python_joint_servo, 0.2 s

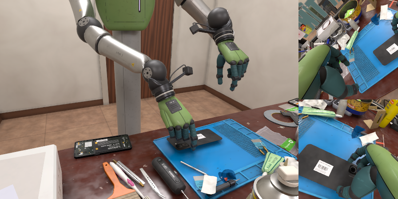R joints 55 -13 -70 34 39 -38 39, 641 180 23, -8 24 -97, 95 30 -1, 40, tips 15 10 124, 15 85 125, 7 45 62, -10 43 56, -22 42 51. L joints 18 46 -20 113 25 -82 43, 528 333 157, 0 3 -100, -97 -24 0, 29, tips 15 -16 124, 15 -77 125, 6 -44 74, -10 -40 66, -22 -39 60. Camera 1145 19 382, -91 9 -41, 9 100 2
right.servo_j([0.961, -0.224, -1.230, 0.589, 0.679, -0.656, 0.682])
right.gripper.move(0.040)
right.move_thumb(0.015, 0.010, 0.124)
right.move_index(0.015, 0.085, 0.125)
right.move_middle(0.007, 0.045, 0.062)
right.move_ring(-0.010, 0.043, 0.056)
right.move_little(-0.022, 0.042, 0.051)
left.servo_j([0.319, 0.801, -0.353, 1.973, 0.439, -1.434, 0.746])
left.gripper.move(0.029)
left.move_thumb(0.015, -0.016, 0.124)
left.move_index(0.015, -0.077, 0.125)
left.move_middle(0.006, -0.044, 0.074)
left.move_ring(-0.010, -0.040, 0.066)
left.move_little(-0.022, -0.039, 0.060)

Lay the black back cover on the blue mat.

right.servo_j([0.959, -0.232, -1.228, 0.571, 0.682, -0.646, 0.673])
right.gripper.move(0.024)
right.move_thumb(0.016, 0.031, 0.122)
right.move_index(0.016, 0.065, 0.123)
left.move_middle(0.006, -0.044, 0.075)
left.move_ring(-0.009, -0.041, 0.066)
left.move_little(-0.021, -0.039, 0.059)
